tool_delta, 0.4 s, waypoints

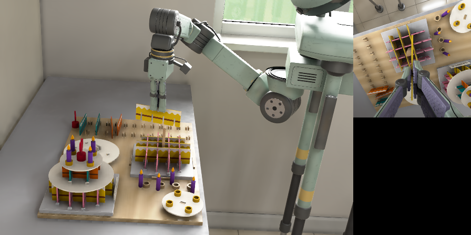R -11 562 1268, 0 100 0, -26 0 -96, 2. Camera 1570, 3 43 90, 100 -7 0

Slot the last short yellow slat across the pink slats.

R529534533500501472498
